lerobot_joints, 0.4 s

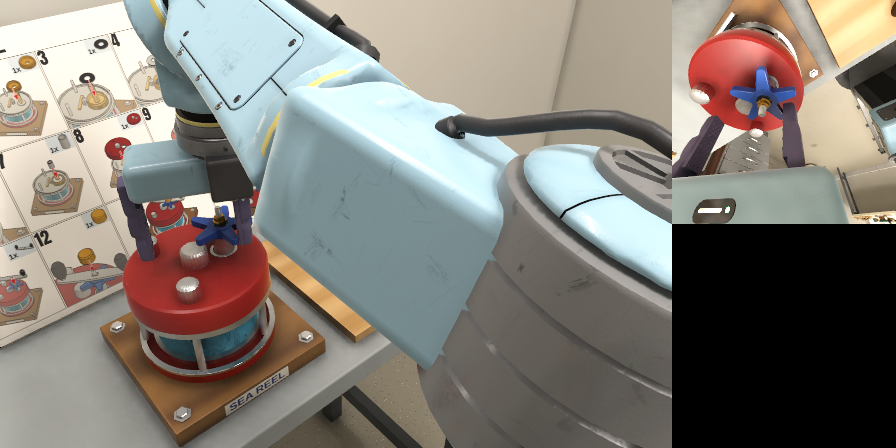R joints -78 72 -93 91 35 113 155, 503 322 146, 0 -1 -100, -44 -90 1, 72. Torso joints 474. Camera 137 515 449, 62 -52 -59, -65 -76 -1
{"j1.pos": -77.7, "j2.pos": 72.1, "j3.pos": -93.0, "j4.pos": 91.0, "j5.pos": 34.5, "j6.pos": 112.6, "j7.pos": 155.1, "grip.pos": 100, "t1.pos": 473.8}

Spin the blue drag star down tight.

{"j1.pos": -77.9, "j2.pos": 71.5, "j3.pos": -93.1, "j4.pos": 91.3, "j5.pos": 34.3, "j6.pos": 112.7, "j7.pos": 154.9, "grip.pos": 100, "t1.pos": 473.8}
